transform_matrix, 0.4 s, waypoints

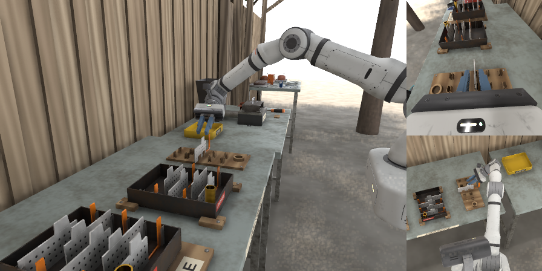R 711 -2 107, -9 82 -56, 99 11 -1, 21. Base. Camera 291 877 372, 41 -87 -28, -90 -43 0
matrix: -0.050 0.994 -0.095 0.711 0.556 0.107 0.824 -0.002 0.830 -0.011 -0.558 0.107; gripper: 0.021
base: 0.000 0.000 0.000

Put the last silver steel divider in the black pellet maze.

matrix: -0.050 0.994 -0.094 0.710 0.556 0.106 0.824 -0.001 0.829 -0.011 -0.558 0.081
